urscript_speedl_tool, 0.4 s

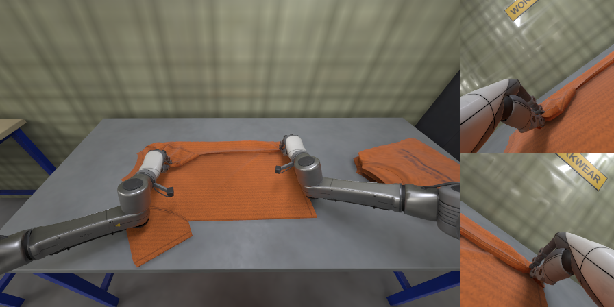R 231 533 614, 0 79 62, 0 -62 79, 0, tips 18 46 134, 26 57 136, 3 50 135, -11 49 131. L -248 526 516, 0 79 61, 0 61 -79, 0, tips 17 -43 135, 26 -55 136, 4 -51 135, -11 -51 131. Base. Head 0 42. Camera 1365, 0 67 74, 100 0 0

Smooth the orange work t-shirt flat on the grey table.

speedl(in_tool([0.000, -0.008, 0.000, 0.04, 0.00, 0.00]), a=5) # right
rq_move(255) # right
set_thumb([0.000, 0.000, -0.002]) # right
set_index([0.000, 0.000, 0.000]) # right
set_middle([0.000, 0.000, 0.000]) # right
set_ring([0.000, 0.000, 0.000]) # right
speedl(in_tool([0.000, 0.015, 0.000, -0.02, 0.00, 0.00]), a=5) # left
rq_move(254) # left
set_thumb([0.000, 0.000, 0.000]) # left
set_index([0.000, 0.000, 0.000]) # left
set_middle([0.000, 0.000, 0.000]) # left
set_ring([0.000, 0.000, 0.000]) # left
set_base([0.000, 0.000, 0.000])
set_head([0.00, 0.00])
